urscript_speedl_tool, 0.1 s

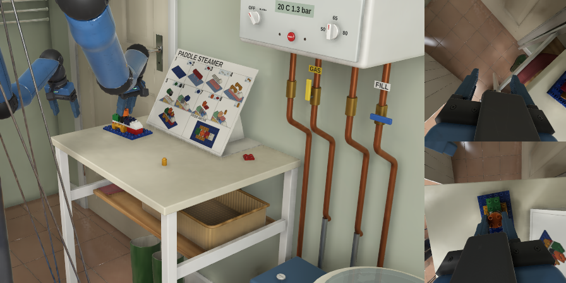R -298 601 1893, -26 94 23, 67 0 75, 30. L -524 635 1967, 8 94 33, 97 1 -26, 72. Base. Camera 677, 1 35 94, 100 -2 0

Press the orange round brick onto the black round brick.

speedl(in_tool([0.006, 0.000, 0.013, 0.00, 0.00, 0.00]), a=5) # right
rq_move(255) # right
speedl(in_tool([0.000, 0.000, 0.000, 0.00, 0.00, 0.00]), a=5) # left
rq_move(59) # left
set_base([0.000, 0.000, 0.00])
